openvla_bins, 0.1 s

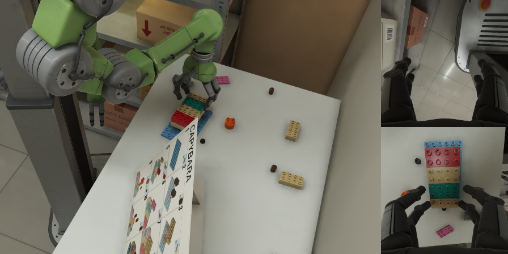R 15 -86 1259, -10 70 70, -88 -40 27, 73, tips 18 -45 147, 18 45 146, -18 37 147, -18 -38 147. L -368 -78 1668, -15 51 85, 7 86 -50, 126, tips 18 74 147, 18 -74 147, -18 -74 147, -18 74 147. Base. Camera 1815, 6 -61 -79

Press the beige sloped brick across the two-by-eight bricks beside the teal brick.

127 129 130 128 128 128 149 128 128 128 128 128 128 128 128 128 128 128 128 128 128 128 128 128 128 255 128 128 128 128 128 128 128 128 128 128 128 128 128 128 128
